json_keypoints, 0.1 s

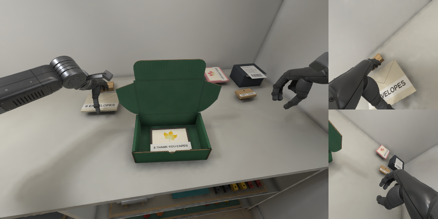R 498 -374 971, -5 0 -100, 99 10 -5, 25, tips 15 27 124, 24 67 125, 6 66 126, -10 40 66, -21 39 60. L 633 266 860, 0 0 -100, -100 -6 0, 96, tips 15 25 116, 21 -119 116, 4 -120 117, -12 -120 114, -28 -116 93. Base. Head 0 36. Camera 158 -1 1273, 71 0 -71, 0 -100 0
{"right": {"points": [503.6, -373.8, 1091.4, 475.2, -376.5, 972.6, 520.0, -371.9, 970.4], "thumb": [15.1, 26.6, 124.5], "index": [23.6, 66.9, 125.1], "middle": [6.0, 66.5, 125.6], "ring": [-9.7, 39.7, 66.1], "little": [-21.1, 38.8, 59.5]}, "left": {"points": [632.7, 266.3, 979.5, 575.1, 262.5, 859.3, 690.9, 269.9, 859.7], "thumb": [15.2, 25.3, 115.6], "index": [21.2, -118.6, 116.2], "middle": [3.6, -119.7, 117.1], "ring": [-12.4, -119.7, 113.5], "little": [-28.4, -116.0, 93.1]}, "base": [0.0, 0.0, 0.000], "head": [-0.001, 0.630]}

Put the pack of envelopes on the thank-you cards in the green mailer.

{"right": {"points": [503.4, -374.1, 1091.7, 475.0, -376.7, 972.9, 519.9, -372.1, 970.7], "thumb": [14.9, 26.7, 124.4], "index": [23.6, 67.0, 125.1], "ring": [-9.7, 39.8, 66.2], "little": [-20.9, 39.1, 59.5]}, "left": {"points": [632.5, 266.9, 961.4, 575.1, 263.0, 841.2, 690.8, 270.4, 841.7], "thumb": [15.2, 24.7, 115.4], "index": [21.1, -118.8, 115.9], "middle": [3.6, -119.7, 117.0], "ring": [-12.1, -119.4, 113.9], "little": [-28.4, -115.5, 93.4]}, "base": [-0.2, 0.0, 0.000], "head": [0.001, 0.629]}
